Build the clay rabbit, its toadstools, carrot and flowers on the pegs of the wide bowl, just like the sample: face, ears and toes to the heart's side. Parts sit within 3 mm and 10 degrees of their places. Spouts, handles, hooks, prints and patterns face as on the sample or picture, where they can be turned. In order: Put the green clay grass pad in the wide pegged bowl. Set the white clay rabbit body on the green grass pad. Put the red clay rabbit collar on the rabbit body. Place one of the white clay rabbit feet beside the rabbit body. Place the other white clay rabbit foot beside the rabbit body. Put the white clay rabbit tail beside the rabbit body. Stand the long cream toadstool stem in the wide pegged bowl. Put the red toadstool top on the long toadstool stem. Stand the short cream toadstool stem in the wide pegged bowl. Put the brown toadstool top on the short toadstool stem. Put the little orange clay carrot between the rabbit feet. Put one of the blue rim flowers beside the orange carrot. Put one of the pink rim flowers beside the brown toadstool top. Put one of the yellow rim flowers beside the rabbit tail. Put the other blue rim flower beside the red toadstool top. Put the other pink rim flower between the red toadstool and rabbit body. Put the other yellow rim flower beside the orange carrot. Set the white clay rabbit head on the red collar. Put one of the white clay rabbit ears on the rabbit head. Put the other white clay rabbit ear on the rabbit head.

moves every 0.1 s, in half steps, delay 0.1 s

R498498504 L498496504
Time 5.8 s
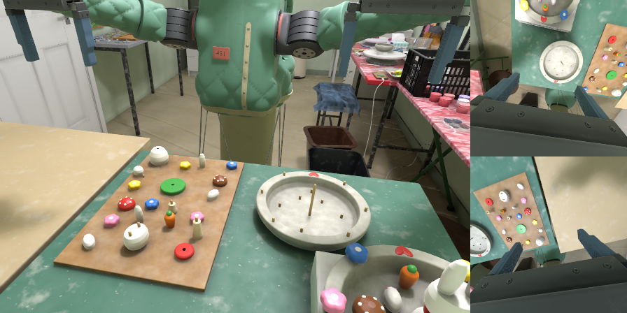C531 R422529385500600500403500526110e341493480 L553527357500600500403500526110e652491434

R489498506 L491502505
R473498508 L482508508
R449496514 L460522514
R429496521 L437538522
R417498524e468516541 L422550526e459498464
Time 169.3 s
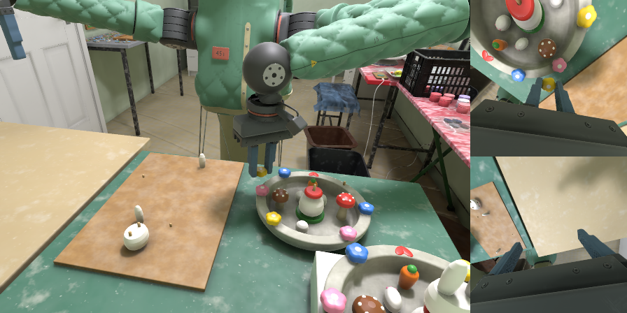C531 R386528395500600500403500526110e325500502 L518585382500600500409500459026e636501418

L612492496500482500500e585526556
L612494496501484498500e578526558
L611494498501484498500e573528560
L607496496500486500500e568532560
L597502496500488500500e558530554
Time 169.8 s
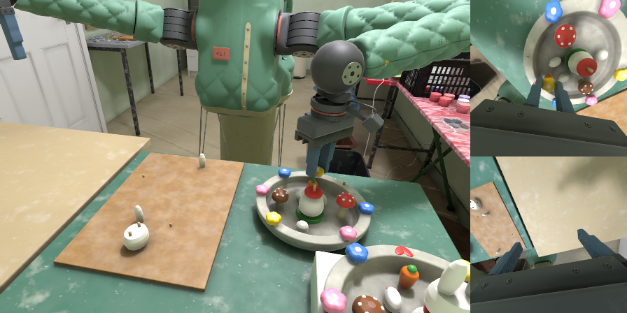C531 R386528395500600500403500526110e325500502 L548584381499600500416500446026e660508437

L568510498
L537514500
L513510501499498497500
hold
L499496502500500500500
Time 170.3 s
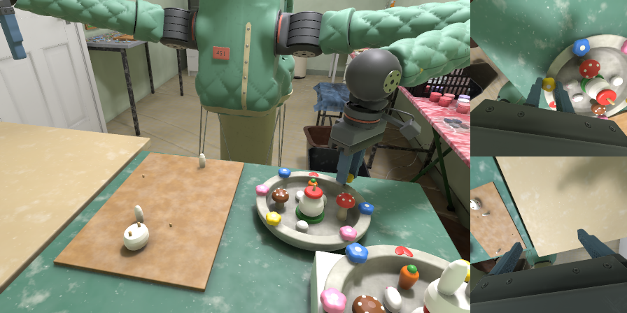C531 R386528394500600500403500526110e325500502 L558587380500600500418500443026e666512443

hold
hold
hold
hold
L497496503
L494496504
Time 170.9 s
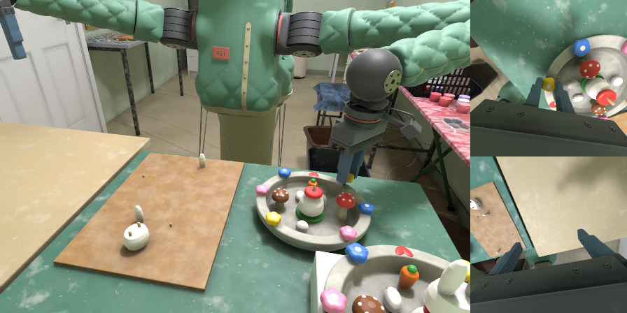C531 R386528394500600500403500526110e325500502 L558587380500600500418500443026e667513443

hold
hold
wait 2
L499500502
L499504502
L499506502
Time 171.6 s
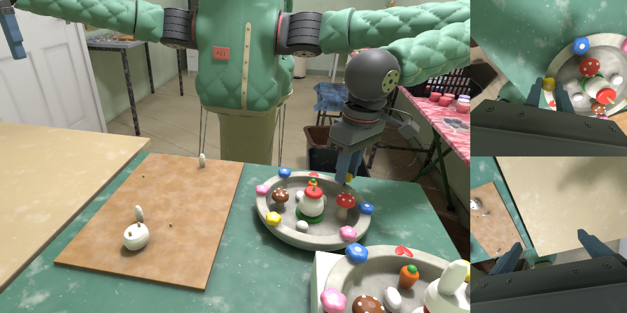C531 R386528395500600500403500526110e325500502 L558587380500600500418500443026e666513442

L499506502
L499506502
L498506504
L498506504
L498504504
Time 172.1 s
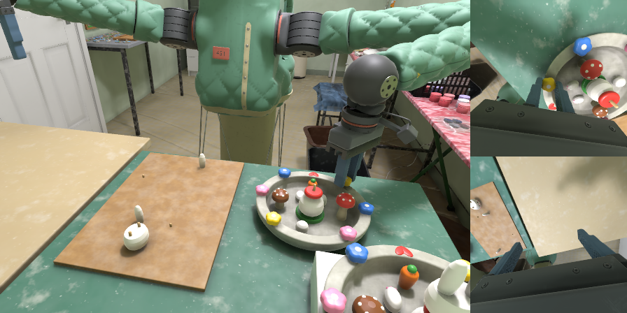C531 R386528394500600500403500526110e325500502 L557589380500600500418500443026e666513442

hold
hold
hold
L498498504500500500510
L498498504500500500509
hold
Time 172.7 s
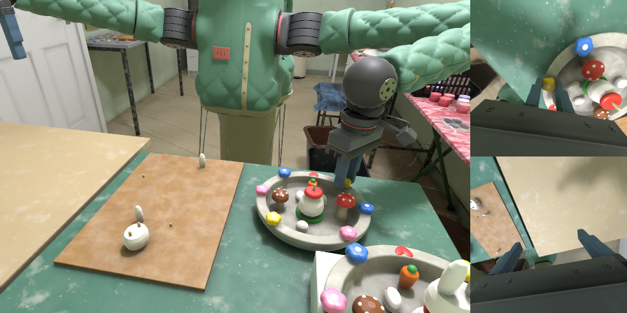C531 R386528395500600500403500526110e325500502 L557590380500600500418500443036e666514442

hold
L499490502
L499478502
L492464499
L481452494500498500500e478474480
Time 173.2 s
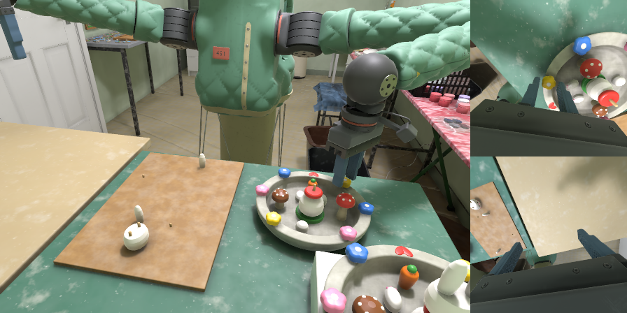C531 R386528395500600500403500526110e325500502 L557587380500600500418500443035e666513442

L461448489500494500500e462466465
L439456481500490500500e442464446
L419472476500488500500e426462433
L406486470500484500500e414462426
L403494467498482499522
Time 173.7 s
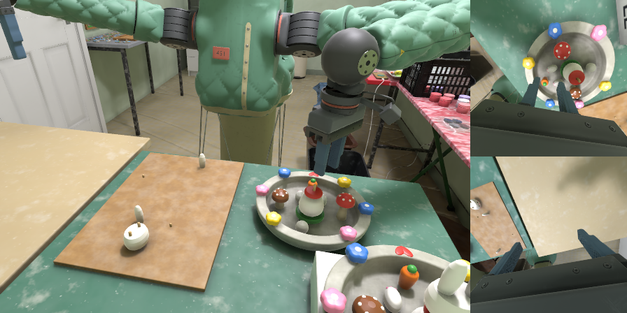C531 R386528394500600500403500526110e325500502 L540578374500600500424500435035e652503430

L401500468498482499500
L399504467499482502500e398482428
L401506468499484502500
L401506466499484502500
L399508467499482502500e392496441
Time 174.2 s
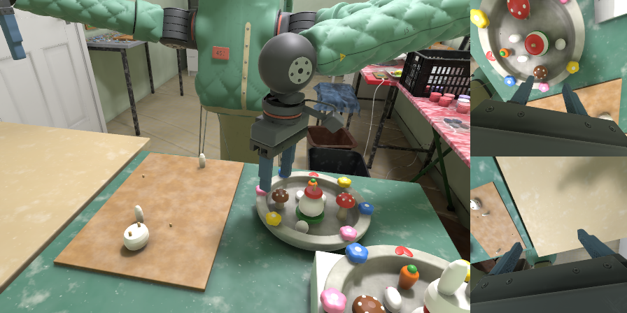C531 R386528395500600500403500526110e325499502 L513580365500600500435500424057e627498413

L401506466500482500500
L401504466498484499500
L403506467497484501500
L403506469499482502500e391508460
L405506468499482502500e389508465
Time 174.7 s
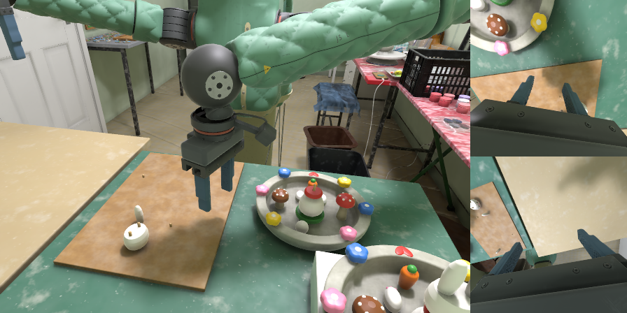C531 R386529395500600500403500526110e325499503 L486582355500600501449501414057e600496401

L401506466497482501500e384512467
L403506467497484501500e387520471
L409506469499488502500e391526475
L424506473500490500500
L447500481
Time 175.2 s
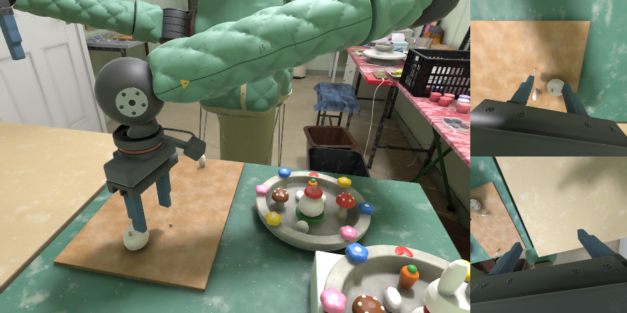C531 R386529395500600500403500526110e325500502 L460585346501600501461501408057e574499395

L471498490499498502500
L491498496
L500498500
hold
hold
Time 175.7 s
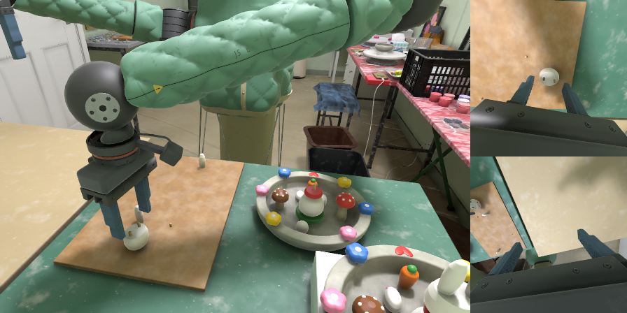C531 R386528395500600500403500526110e325499502 L456585345500600500462500408057e570500395

hold
hold
L506496500
hold
L506496502
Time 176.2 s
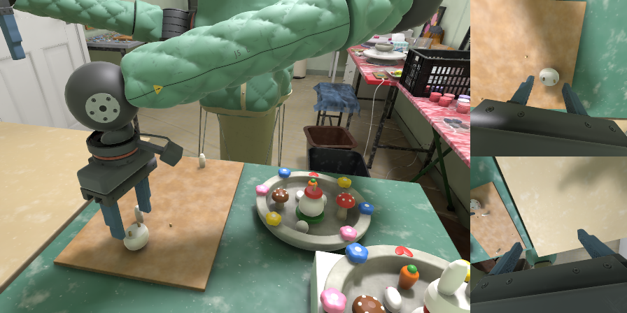C531 R386528395500600500403500526110e325500502 L456585344500600500462500408057e570500395

hold
hold
L502512501
L502526501
L502536501
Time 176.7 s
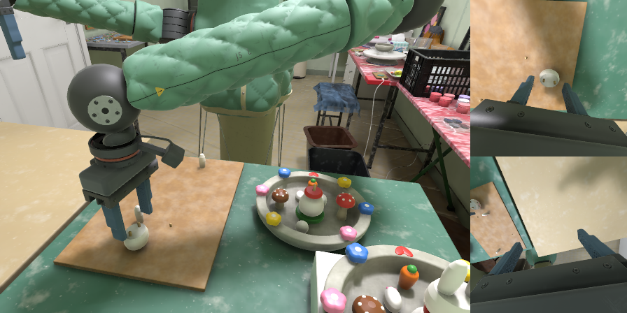C531 R386528395500600500403500526110e325500502 L457588345500600500462500408057e570502394

L502534501e480526492
L504532502
L502520501
hold
hold
